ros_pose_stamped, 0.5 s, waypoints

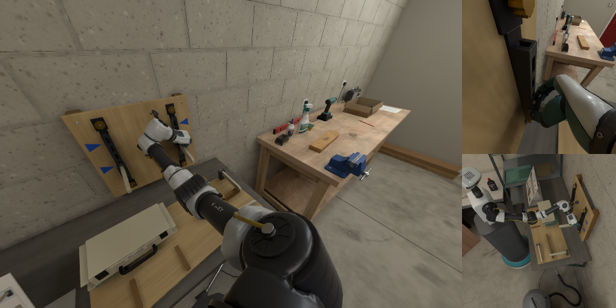R 617 -555 272, 48 -21 -85, -42 -91 -1, 30, tips 15 24 124, 23 68 125, 5 69 125, -10 43 56, -22 42 51. Base. Head -60 36. Camera 38 -82 707, 40 -71 -58, -87 -50 0
pose: {position: {x: 0.6167, y: -0.5550, z: 0.2725}, orientation: {x: 0.939, y: -0.208, z: 0.268, w: 0.054}}
gripper: {position: 0.0296}
thumb: {thumb_x: 0.0149, thumb_y: 0.0239, thumb_z: 0.1243}
index: {index_x: 0.0228, index_y: 0.0684, index_z: 0.1254}
middle: {middle_x: 0.0053, middle_y: 0.0686, middle_z: 0.1250}
ring: {ring_x: -0.0097, ring_y: 0.0431, ring_z: 0.0561}
little: {little_x: -0.0217, little_y: 0.0419, little_z: 0.0506}
base: {forward: 0.0000, left: 0.0000, turn_left: 0.000}
head: {pan: -1.053, tilt: 0.620}

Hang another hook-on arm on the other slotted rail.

pose: {position: {x: 0.6226, y: -0.5585, z: 0.2727}, orientation: {x: 0.942, y: -0.190, z: 0.271, w: 0.052}}
gripper: {position: 0.0158}
thumb: {thumb_x: 0.0200, thumb_y: 0.0629, thumb_z: 0.1081}
index: {index_x: 0.0214, index_y: 0.0458, index_z: 0.1183}
middle: {middle_x: 0.0053, middle_y: 0.0514, middle_z: 0.1172}
ring: {ring_x: -0.0099, ring_y: 0.0429, ring_z: 0.0560}
little: {little_x: -0.0214, little_y: 0.0419, little_z: 0.0505}
base: {forward: -0.0002, left: -0.0002, turn_left: 0.000}
head: {pan: -1.050, tilt: 0.620}
